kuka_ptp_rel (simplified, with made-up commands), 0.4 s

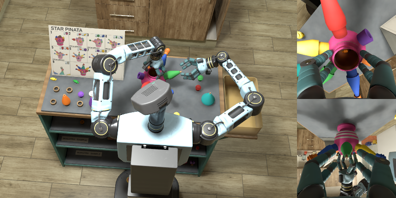R joints 97 59 -102 88 -24 67 6, 500 -148 1042, -8 88 -47, -100 -9 0, 48, tips 19 -33 131, 19 32 131, -19 32 131, -19 -32 131. L joints 130 6 -127 81 -43 72 103, 486 14 1035, 0 0 -100, 65 76 0, 63, tips 19 39 131, 19 -40 131, -19 -40 131, -19 39 131. Torso joints 673. Base. Camera -635 45 2566, 53 -1 -85, 5 -100 4

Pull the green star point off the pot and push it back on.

R: PTP_REL {A1 -3.01, A2 -3.85, A3 -0.07, A4 2.90, A5 -1.17, A6 -7.45, A7 0.75}
R: GRIP(48.9)
L: PTP_REL {A1 -0.12, A2 -0.16, A3 0.00, A4 -0.23, A5 -0.01, A6 0.03, A7 -0.03}
L: GRIP(41.6)
L: SET_thumb({thumb_x 0.0, thumb_y -4.0, thumb_z -1.0})
L: SET_index({index_x 0.0, index_y 6.3, index_z -0.9})
L: SET_middle({middle_x 0.0, middle_y 6.9, middle_z -0.9})
L: SET_ring({ring_x 0.0, ring_y -7.0, ring_z -0.7})
